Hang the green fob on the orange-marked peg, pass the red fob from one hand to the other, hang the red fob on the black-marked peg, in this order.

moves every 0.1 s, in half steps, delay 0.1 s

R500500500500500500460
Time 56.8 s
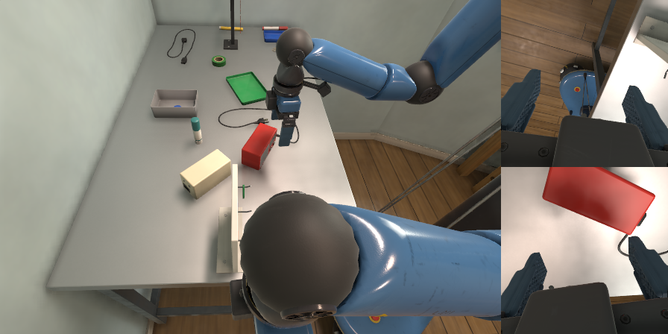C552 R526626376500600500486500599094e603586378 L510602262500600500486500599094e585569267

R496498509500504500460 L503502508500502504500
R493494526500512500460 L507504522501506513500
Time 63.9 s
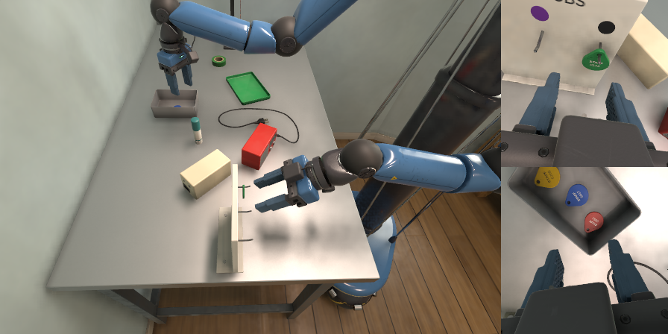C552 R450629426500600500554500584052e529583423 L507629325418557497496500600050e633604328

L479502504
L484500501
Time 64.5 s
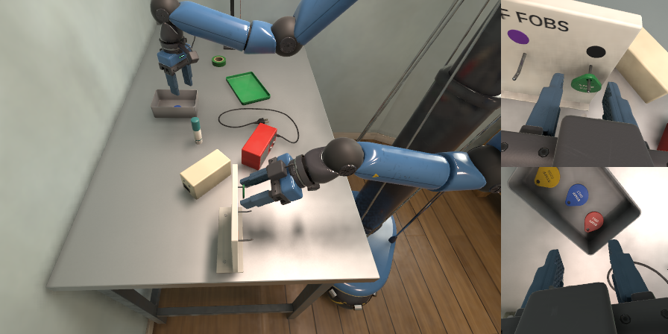C552 R450629426500600500554500584052e529583423 L501630326418557497496500600046e629603328

L500498500500500500460
L500498500500500500460
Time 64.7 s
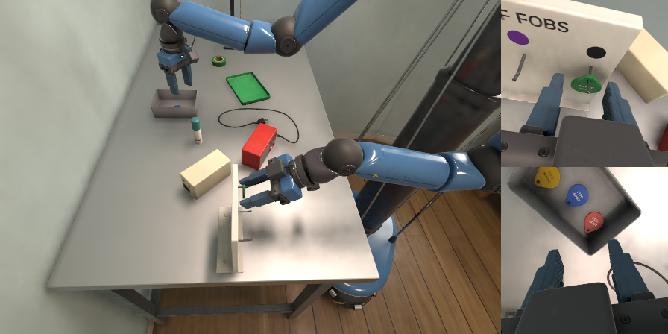C552 R450629426500600500554500584052e529583423 L501630326418557497496500600046e629603328

L500500500500500500460
L501500502500500500460
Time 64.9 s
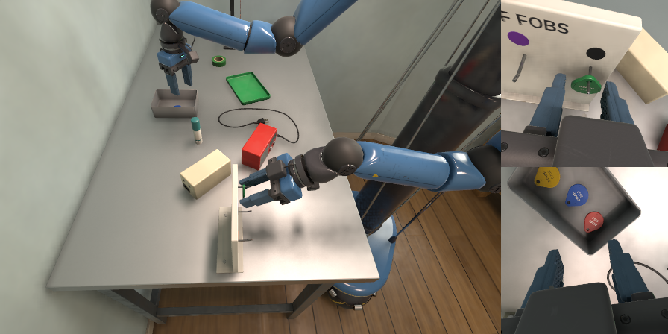C552 R450629426500600500554500584052e529583423 L501629326418557497496500600031e629603328

L501500502500500500490
L500500500500500500490
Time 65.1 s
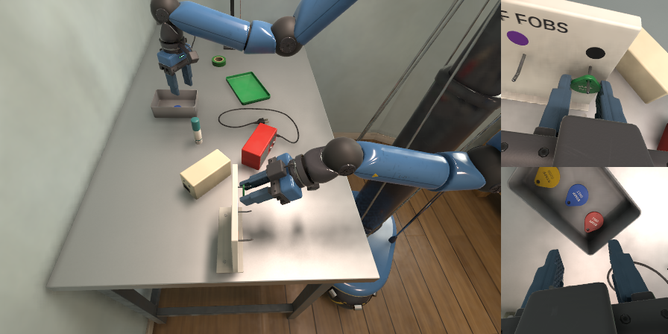C552 R450629426500600500554500584052e528583423 L501629326418557497496500600030e629603328

L502500499500500500490
hold
L500500500
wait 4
L507500500501500487500
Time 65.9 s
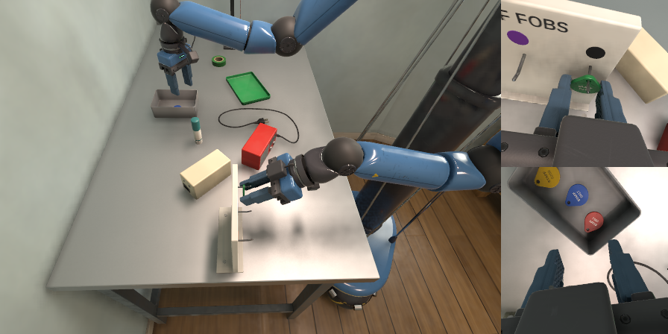C552 R450629426500600500554500584052e529583423 L501629326418557497496500600030e629603328

L513500499503500475500
L516498499503500470500
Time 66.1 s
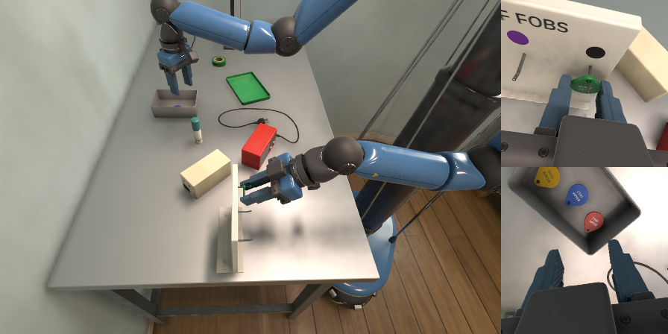C552 R450629426500600500554500584052e529583423 L502629326422563498496499600030e626603328

L517496501503502470500
L517494501502502473500
